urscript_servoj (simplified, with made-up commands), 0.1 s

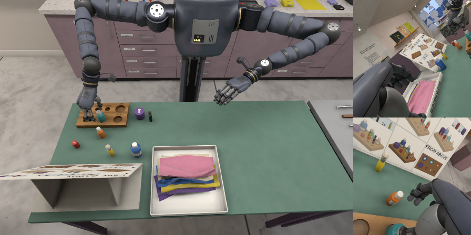R joints 58 102 -78 115 58 -42 52, 418 -523 117, -1 1 -100, 93 -36 -1, 50, tips 15 14 125, 24 79 126, 6 80 126, -10 40 66, -22 39 60. L joints 97 61 -116 135 3 -15 78, 429 53 205, 30 -46 -84, -41 73 -54, 65, tips 15 -7 124, 21 -87 126, 4 -87 125, -12 -88 121, -27 -89 109. Torso joints 743. Base. Camera 978 -198 826, -59 6 -80, 6 100 3
right: servoj([1.0124, 1.7777, -1.3630, 1.9997, 1.0125, -0.7405, 0.9095])
right: rq_move(122)
right: set_thumb([0.015, 0.014, 0.125])
right: set_index([0.024, 0.079, 0.126])
right: set_middle([0.006, 0.080, 0.126])
right: set_ring([-0.010, 0.040, 0.066])
right: set_little([-0.022, 0.039, 0.060])
left: servoj([1.6926, 1.0671, -2.0317, 2.3523, 0.0576, -0.2680, 1.3587])
left: rq_move(82)
left: set_thumb([0.015, -0.007, 0.124])
left: set_index([0.021, -0.087, 0.126])
left: set_middle([0.004, -0.087, 0.125])
left: set_ring([-0.012, -0.088, 0.121])
left: set_little([-0.027, -0.089, 0.109])
set_torso([0.743])
set_base([0.000, 0.000, 0.0000])

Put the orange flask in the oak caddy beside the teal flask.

right: servoj([1.0153, 1.6942, -1.3321, 1.9403, 1.0012, -0.7798, 0.9084])
right: rq_move(120)
right: set_little([-0.021, 0.039, 0.060])
left: servoj([1.6931, 1.0678, -2.0318, 2.3537, 0.0575, -0.2687, 1.3585])
left: set_little([-0.027, -0.090, 0.109])
set_base([0.000, 0.000, 0.0001])
